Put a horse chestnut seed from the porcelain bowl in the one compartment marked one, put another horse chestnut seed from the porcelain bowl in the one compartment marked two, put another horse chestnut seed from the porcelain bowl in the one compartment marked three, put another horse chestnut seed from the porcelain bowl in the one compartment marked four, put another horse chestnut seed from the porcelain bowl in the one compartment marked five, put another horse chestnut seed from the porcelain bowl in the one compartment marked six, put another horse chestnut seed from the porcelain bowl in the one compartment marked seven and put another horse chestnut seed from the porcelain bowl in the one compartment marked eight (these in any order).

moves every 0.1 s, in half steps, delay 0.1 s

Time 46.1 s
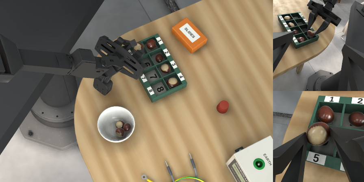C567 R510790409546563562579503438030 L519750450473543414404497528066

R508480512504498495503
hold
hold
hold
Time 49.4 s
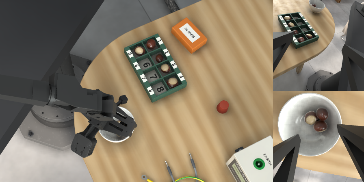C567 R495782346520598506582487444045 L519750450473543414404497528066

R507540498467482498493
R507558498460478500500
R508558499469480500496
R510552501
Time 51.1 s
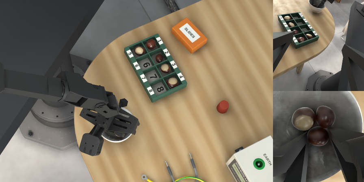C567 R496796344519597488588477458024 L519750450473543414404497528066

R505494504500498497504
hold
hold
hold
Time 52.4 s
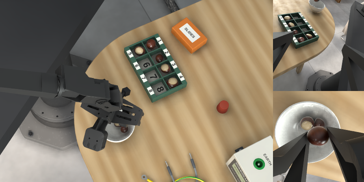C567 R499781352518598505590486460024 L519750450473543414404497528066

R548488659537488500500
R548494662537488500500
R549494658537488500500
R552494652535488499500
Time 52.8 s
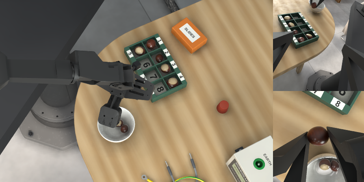C567 R506782376515596525593495463024 L519750450473543414404497528066

R548498638533490499500
R541500622528490498500
R530496594523492498500
R522490566517494496500
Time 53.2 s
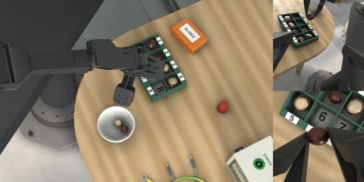C567 R511785395511591539594503467024 L519750450473543414404497528066

R517484541
hold
hold
hold
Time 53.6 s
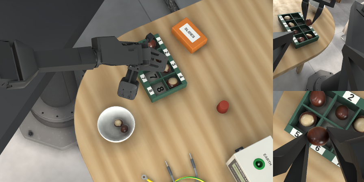C567 R512786398510590543595504468024 L519750450473543414404497528066

R517490504501502493500
R525502498500504494500
R528514495
R525520495498504496500
R521514494
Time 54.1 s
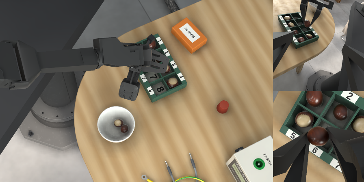C567 R513789398511590542594504467024 L519750450473543414404497528066

R520506496
R517494499501504496500
R517486499
hold
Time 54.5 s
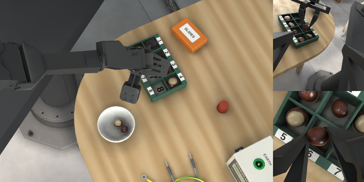C567 R514794398510591540594504467024 L519750450473543414404497528066

hold
hold
R514478499502502494510
R514478499502502494504
hold
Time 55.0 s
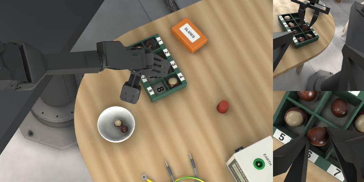C567 R514794398510591540594504466034 L519750450473543414404497528066

hold
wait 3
R517452501504502493500
R519426503503504490500
R512400492502512491500
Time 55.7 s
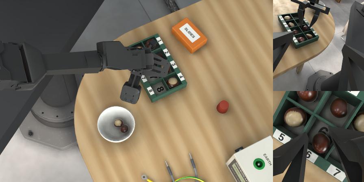C567 R514794398510591540594504466028 L519750450473543414404497528066

R502382476502522491500
R489384446502538494500
R475410410500550497500
R467434382498560499500
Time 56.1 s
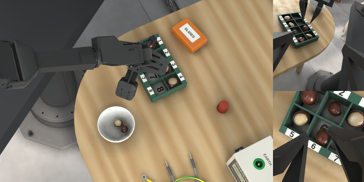C567 R512783394514591538589505455028 L519750450473543414404497528066

R464448367498562499524
R460456368498562499500
R459462373498560499500
R458468377498558499500
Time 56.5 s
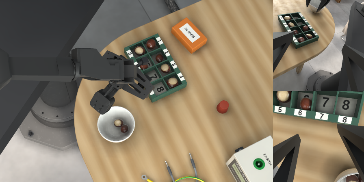C567 R505780374522593530569507428052 L519750450473543414404497528066

R460474384498556499500
R465482394498550499500
R472488410500544497500
R482488432498532496500
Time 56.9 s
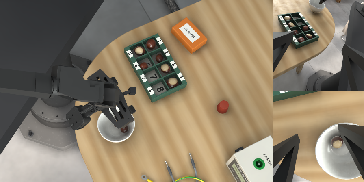C567 R498780357527594521544508411052 L519750450473543414404497528066

R489486454500522494500
R498480475
hold
hold
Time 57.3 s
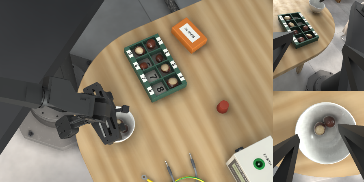C567 R495782350528594518534508406052 L519750450473543414404497528066

R508474494501504493500
hold
R508476494501500493493
R510486498497478492500
R513496500495452490493
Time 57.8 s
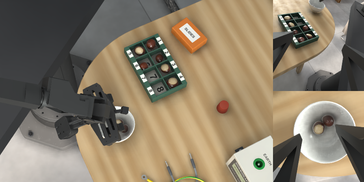C567 R495782350528594518536507407045 L519750450473543414404497528066

R515506505492430488500
R516512503491420489495
R516512503492416488500
R514512502490414487500
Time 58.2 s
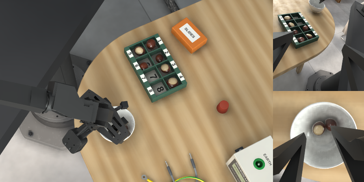C567 R495785351523594524573500432034 L519750450473543414404497528066

R514512502490414487500
R511512502489416488500
R513514506491428489500
R513518509495446490500
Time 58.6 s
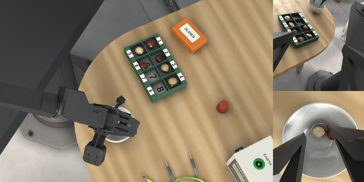C567 R495790352514595528596493473034 L519750450473543414404497528066

R512524510497468495500
R507528511
R507522511
R508514512
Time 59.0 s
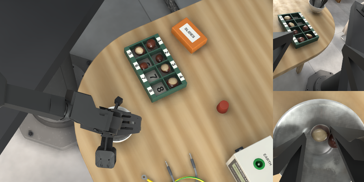C567 R495795352511595528599492486034 L519750450473543414404497528066

hold
R503500508501498498493
hold
R503494505501498498493
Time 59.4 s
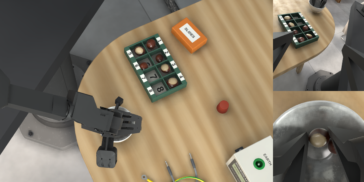C567 R495797353511595528599492486027 L519750450473543414404497528066

hold
R505492504500498497500
hold
R505492504500498497493
R505492504500498497504
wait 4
R513464503500500494500
R521436503501502493500
R521398497506500492500
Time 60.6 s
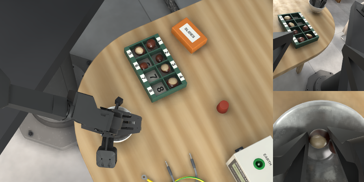C567 R495797353510595528599494486026 L519750450473543414404497528066

R524362494512496489500
R519346493518494492500
R520350501524492494500
R533390536530488499500
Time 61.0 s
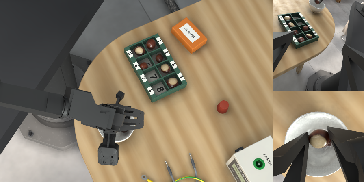C567 R496780353508593536599495489026 L519750450473543414404497528066

R551434575537484500500
R567472610541482501500
R574498629544478504500
R577506637544478504500
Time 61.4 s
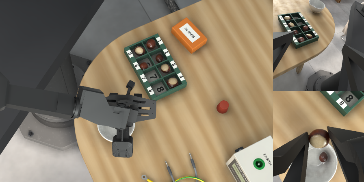C567 R504775365502584554600500496026 L519750450473543414404497528066

R577516632546478502500
R567526613541482501500
R555532592537484500500
R542526568527488499500
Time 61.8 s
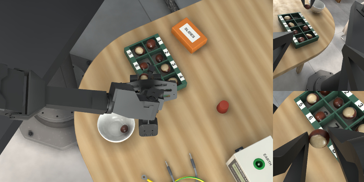C567 R514781383493570571600504506026 L519750450473543414404497528066

R531512547521490497500
R519496530
hold
hold
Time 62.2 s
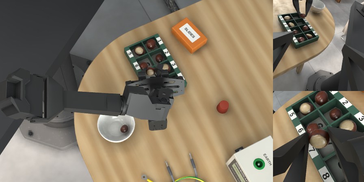C567 R517786388489564576599505510026 L519750450473543414404497528066

hold
R512488510
R515500513504498493500
R515510513
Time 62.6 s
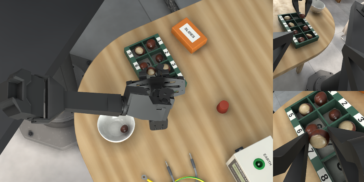C567 R518787388489564576599504510026 L519750450473543414404497528066

R514512512502498494500
R514506512501500496500
R512500510500500497500
hold
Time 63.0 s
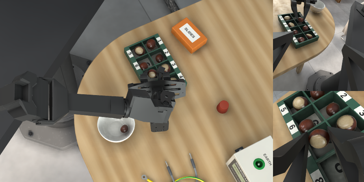C567 R519792389489564576599505510026 L519750450473543414404497528066

hold
hold
hold
R508480509501500496510
R508480509501500496503
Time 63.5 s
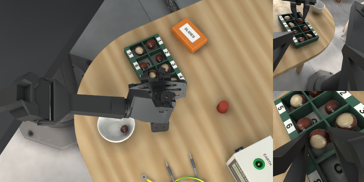C567 R519793389489564576599505510026 L519750450473543414404497528066

hold
hold
hold
hold
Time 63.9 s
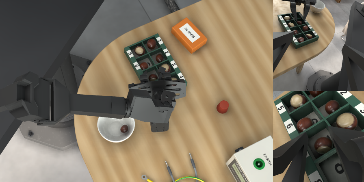C567 R519793389489564576599505510029 L519750450473543414404497528066

hold
hold
R512452508501500493500
R513426503501502490500
R511406491496508489500
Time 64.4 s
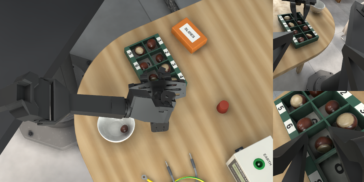C567 R519792389489564576599506510029 L519750450473543414404497528066

R506388474492516488500
R497392458485526487500
R487412441479532487500
R477432425475538486500
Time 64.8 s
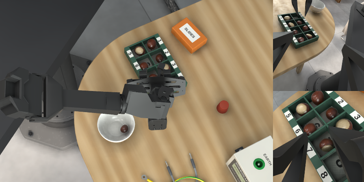C567 R518783386495568573600505502029 L519750450473543414404497528066

R470446419474540488523
R465456415472542487500
R461460414472542487500
R461462414472540487500
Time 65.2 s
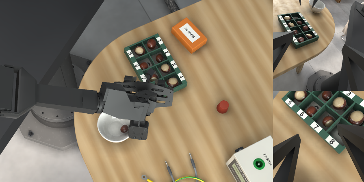C567 R512780374511579561598501481052 L519750450473543414404497528066

R459464415472540487500
R459468415472540487500
R459474415470540485500
R462480418472538487500
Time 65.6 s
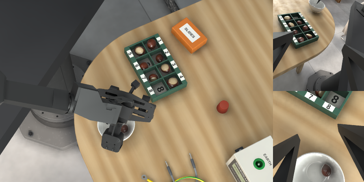C567 R504779362525586544592493461052 L519750450473543414404497528066

R468484423473536485500
R477486438479528487500
R486484454483520489500
R495482472
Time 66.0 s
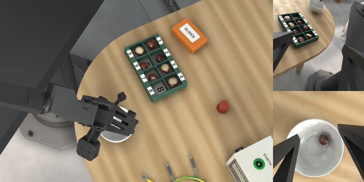C567 R498781351534590526583484447052 L519750450473543414404497528066

hold
R505476491
hold
R507478495501506493493
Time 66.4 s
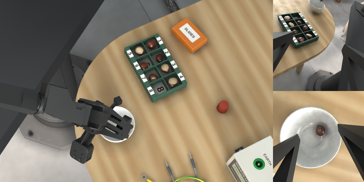C567 R497782349535591522582482445052 L519750450473543414404497528066

R505498497500518494500
R504522498497532495493
R508542499495546493500
R511556502494548492493
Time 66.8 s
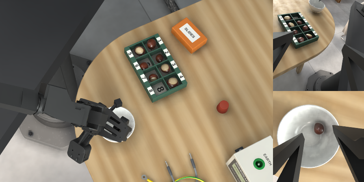C567 R497784347539591517574481435039 L519750450473543414404497528066

R520552504495534490500
R525540505495516490497
R522526505
R517518504
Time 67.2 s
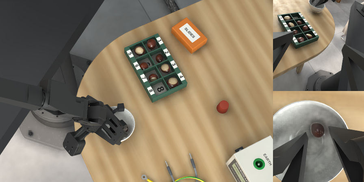C567 R499793348543590507560478423029 L519750450473543414404497528066

hold
R513496506501500496493
hold
R513488506501500496493
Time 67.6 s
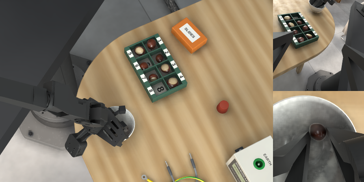C567 R499796348543590507560477423022 L519750450473543414404497528066

hold
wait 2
R516462506501500493493
R520436504501500490504
R516402500505494488500
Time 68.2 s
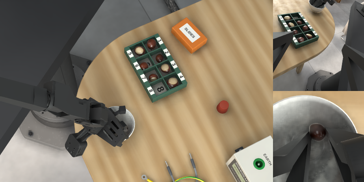C567 R499796348542590507559478423020 L519750450473543414404497528066

R514372496509488489500
R510360495512482489500
R508364497515482492500
R517392511518476494500
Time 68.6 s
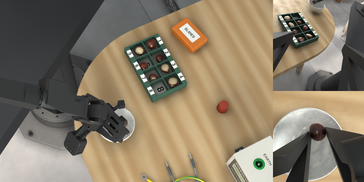C567 R499783348542590513565480427020 L519750450473543414404497528066

R528424529523470498500
R543452545525464498500
R556474558528460498500
R562490572528458498500
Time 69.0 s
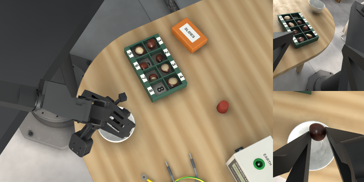C567 R501774353537588530578488438020 L519750450473543414404497528066

R565494581529458496500
R566496583528458498500
R566498583528456498500
R565504581528454498500
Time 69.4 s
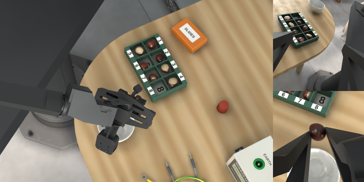C567 R510776364527582550590497457020 L519750450473543414404497528066

R563512575529454496500
R556520567528456498500
R550524559527458496500
R539518547521466497500
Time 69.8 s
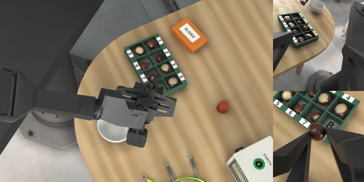C567 R519781374511574567598503480020 L519750450473543414404497528066

R528508537517476496500
R520496525
R514486517507492495500
hold
